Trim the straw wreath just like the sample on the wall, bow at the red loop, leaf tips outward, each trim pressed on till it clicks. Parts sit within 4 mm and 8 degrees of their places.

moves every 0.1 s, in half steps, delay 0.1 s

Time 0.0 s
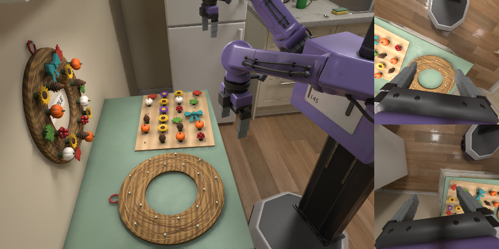C540 R523611559500600500535500406094e550541481 L530621394500600500535500406094e583553330

hold
B502500505
B505500517
B511500534
R494498495 L498502495 B516501550
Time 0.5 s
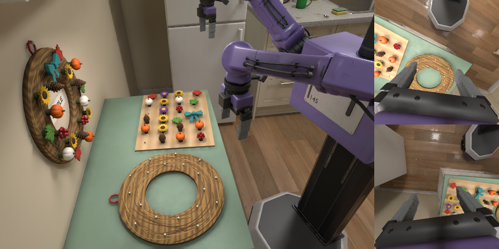C540 R518611556500600500537500407094e548541479 L530621391500600500538500407094e584553329

R493498492 B520501562
R493498492 L497502492 B521501569
R500498496 B522501570
R503498499 B521501568
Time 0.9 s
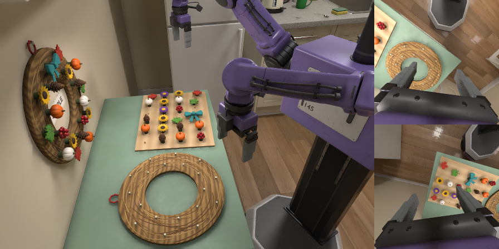C540 R485611528500600500554500416094e532541461 L528622368500600500554500416094e592553319

B519501560
R502500501 B515501548
B510501532
R503500506 B505500514
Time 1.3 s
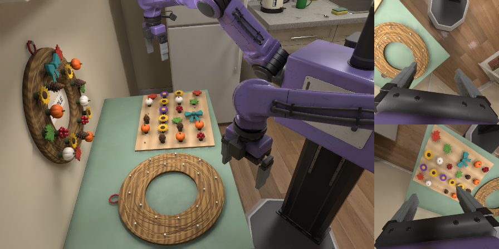C540 R462611498500600500567500425094e518541438 L530622348500600500567500425094e603553309

R506500510 L501498507
hold
L500498504
hold
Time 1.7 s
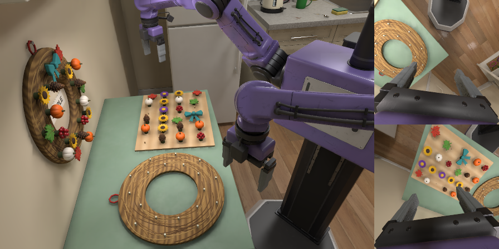C540 R461611497500600500568500426094e516541435 L531621347500600500568500426094e604553308

hold
hold
hold
hold
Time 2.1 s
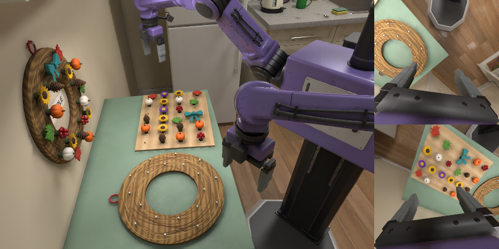C540 R461611497500600500567500426094e516541435 L531621347500600500568500426094e604553308

hold
hold
R510502494500510500500 L536500478
R521506491500520500500 L571500460
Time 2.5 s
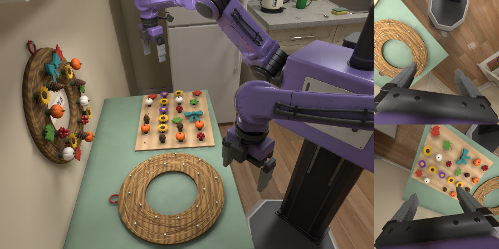C540 R461611497500600500567500426094e516541435 L531621347500600500568500426094e604553308

R532512485500532500500 L597498445
R539516482500540500500 L604498439
R536526483500546500500 L604500439
R532536485500546500500e499508468 L594500445
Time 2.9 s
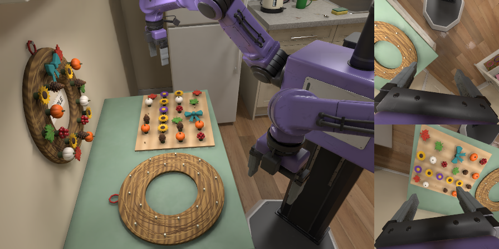C540 R467614494500600500551500414094e518540431 L547621337499600500568501426094e618551299

R529540488500546500500e494512468 L563500465
R526540489500546500500
R526540489500546500500 L509500496
R524542488500546500500
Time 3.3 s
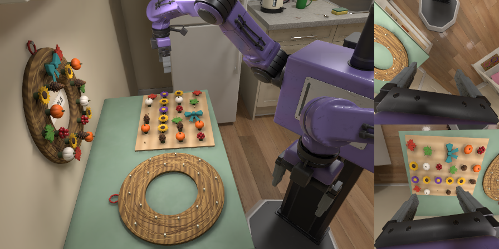C540 R472621492500600500523500403094e517542426 L558621331499600500568501426094e631552293

R524542488500544500500 L500500500
R524542488500544500500
R523542490500546500500e489518483
R523544490500546500500e486520484
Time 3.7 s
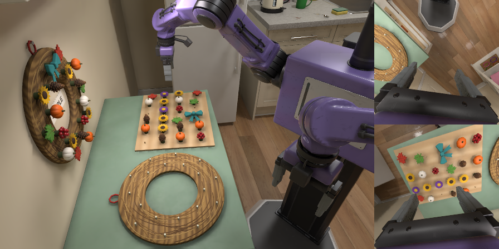C540 R477629490500600500495500400094e517543422 L558621331500600500568500426094e631551293

R522544489498546499500e488518485
R523544490498544499500e489516487
R523542490500544500500
R523542491500546500500
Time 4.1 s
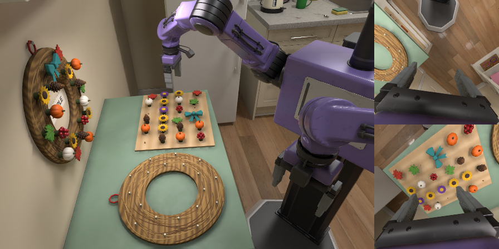C540 R481637488500600500466500406094e514547419 L557621331500600500568500426094e631552293

R523542490500546500500
R523544490500546500500
R523542490500546500500
R523542490500546500500e489516492
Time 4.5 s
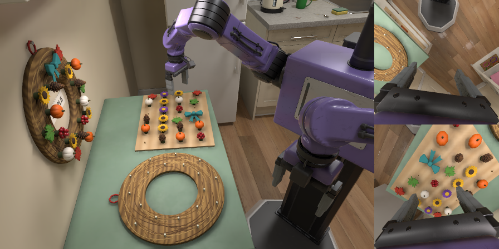C540 R485645486500600500440500420094e513549418 L558621331500600500568500426094e631552293

R524542488500544500500e489518492
R524542488500544500500e490516493
R524542488500546500500e491514495
R528540490500546500500e493512496
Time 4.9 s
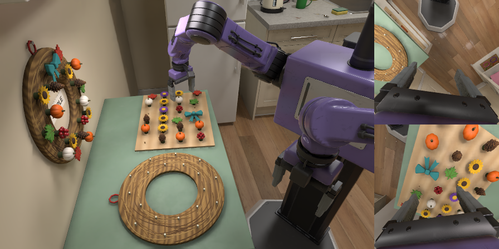C540 R489653484500600500420500440094e511552417 L558621331500600500568500426094e631552293

R529538488500546500500e493510496
R532536485500546500500e495508497
R533532484500546500500e497504496
R536526483500544500500e500502496
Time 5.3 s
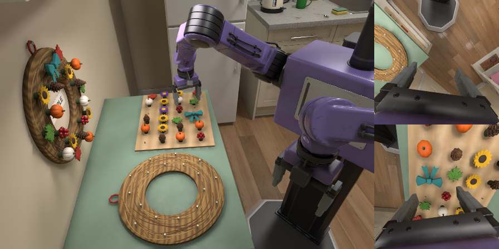C540 R494660481500600500406500466094e509554416 L557621331500600500568500426094e631551293

R532518485500536500500e503500495
R527510487500528500500
R515504492500516500500
hold
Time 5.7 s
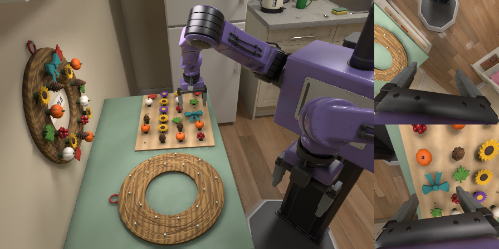C540 R500663479500600500401500488094e510554415 L558621331500600500568500426094e631552293

hold
R500500500500500500500
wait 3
R500524500
R500550500
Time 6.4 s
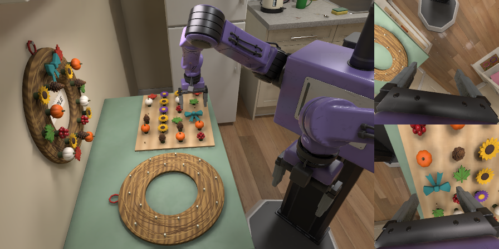C540 R500663479500600500401500490094e510554415 L558621331500600500568500426094e631552293

R500562500e468530526
R500556500
R500538500
R501524498
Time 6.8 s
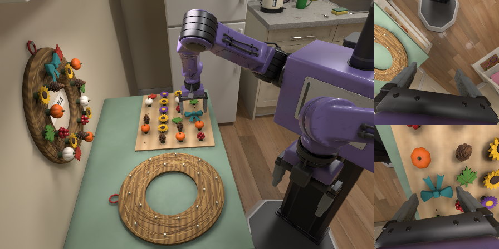C540 R500672479500600500401500490094e505558419 L557621331500600500568500426094e631551293

hold
hold
hold
R500498500500500500460
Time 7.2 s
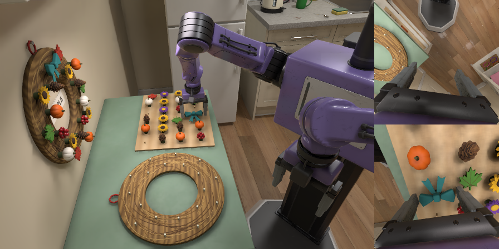C540 R500675478500600500401500490094e504560421 L558621331500600500568500426094e631551293

R500498500500500500460
R500498500500500500460
R500498500500500500490
R500498500500500500490
R500500500500500500490
hold
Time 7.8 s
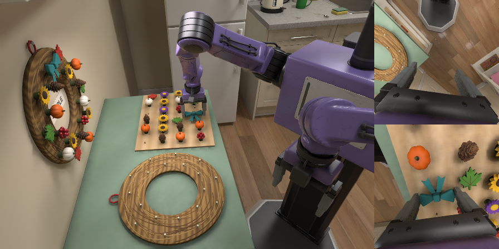C540 R500675478500600500401500490084e504559420 L558621331500600500568500426094e631551293

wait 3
R499454497
R496412491500498500500e547460454
R482392470500486500500e566454431
R471408444500474500500e569466424
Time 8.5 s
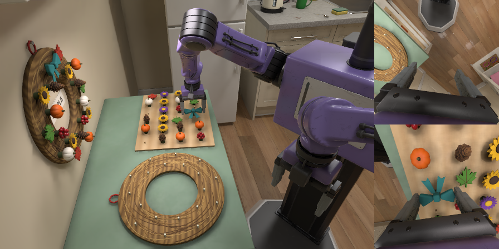C540 R500668478500600500401500489084e508556417 L557621331500600500568500426094e631551293

R453442417500462500500e566480426
R443474402498456499500e555492434
R438494395498452499500e546502443
R437498392498452499500e542506450
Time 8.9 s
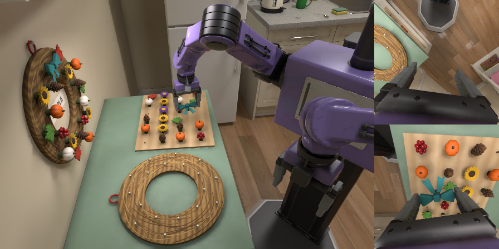C540 R492656465500600500405500469084e519551403 L558621331500600500568500426094e631551293

R438500391500454500500e539508455
R440500390500454500500e534510461
R441500388500454500500
R441500388497452501500e522494489
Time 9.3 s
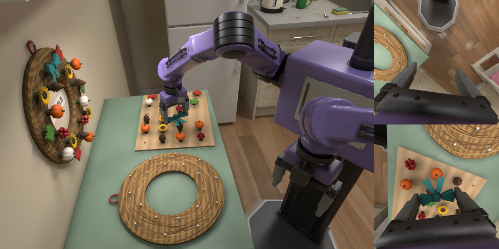C540 R481656446500600501418501443084e526553394 L558621331500600500568500426094e631552293

R443500389497452501500e512482507
R443498389497452501500e506484510
R446498388498454499500e497492510
R446498388500454500500e495504502
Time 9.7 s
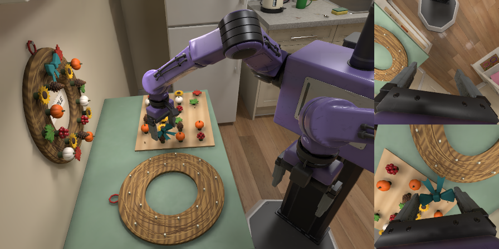C540 R470656426500600500438500421084e529552393 L558621331500600500568500426094e631551293

R447500386499454502500e492514494
R447500386499454502500e490526485
R449502387497454501500e483532484
R448506389498454499500e478538486
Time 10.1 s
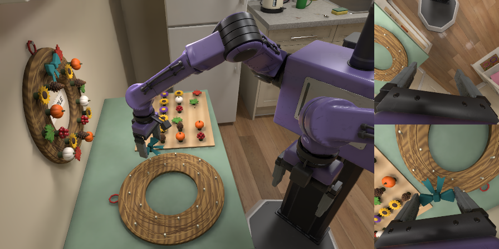C540 R460656405500600501464501407084e528554392 L558621331500600500568500426094e631552293

R449508387500452500500e473544488
R449510390499454502500e469548490
R454508399499458502500e470548493
R460506413497464501500e470546498
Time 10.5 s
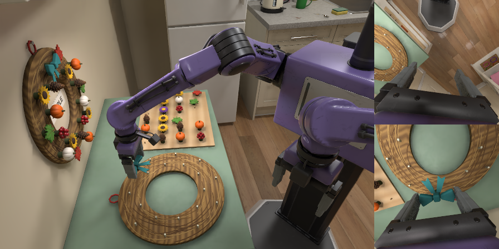C540 R450657385501600501493501400084e524562390 L558621331500600500568500426094e631552293

R475504444497476501500
R488502476
hold
R500498500
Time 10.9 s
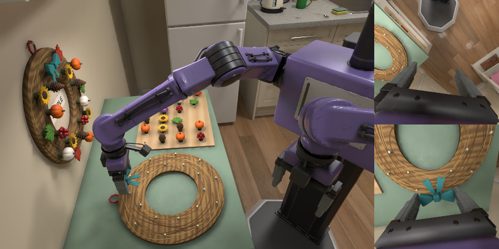C540 R445658373500600500510500401084e519568389 L557621331500600500568500426094e631552293

hold
hold
hold
R498536499502500501500
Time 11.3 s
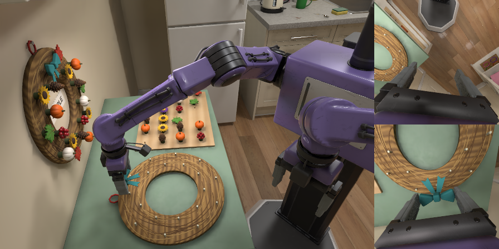C540 R445658373500600500510500401084e519568389 L558621331500600500568500426094e631552293

R498568499
R500578500
R498560499
R500540500
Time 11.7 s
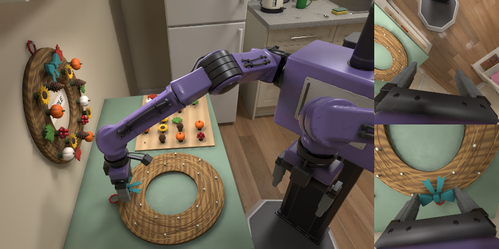C540 R444668373500600501510501401084e517573389 L557621331500600500568500426094e631552293

R502532501
R504534502
hold
R496522500
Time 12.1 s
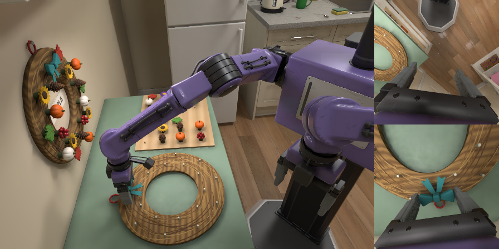C540 R445672373499600500510500401084e516576389 L558621331500600500568500426094e631551293

hold
hold
R496504500
R496496500
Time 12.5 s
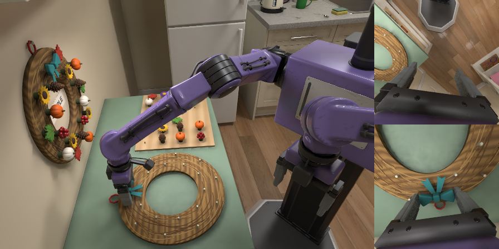C540 R445672373499600500510500401084e516576389 L558621331500600500568500426094e631552293

R496494500
hold
R500494500
hold
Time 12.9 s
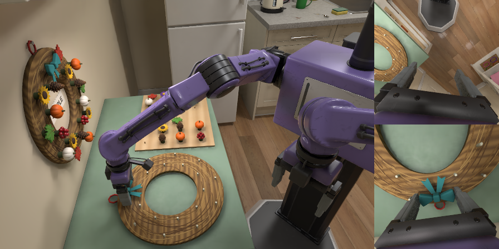C540 R444672373499600500510500401084e516576389 L557621331500600500568500426094e631552293

hold
hold
hold
R502494501
R502492501
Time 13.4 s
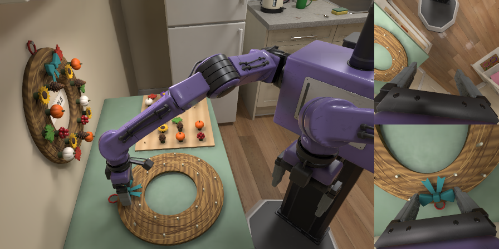C540 R444672373499600500510500401084e516576389 L557621331500600500568500426094e631551293

hold
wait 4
R502500501
R502504501
R502506501
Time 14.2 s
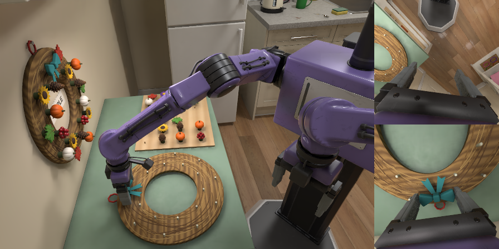C540 R444671373499600500510500401084e517575389 L557621331500600500568500426094e631552293

R502504501500500500514
hold
hold
R500500500
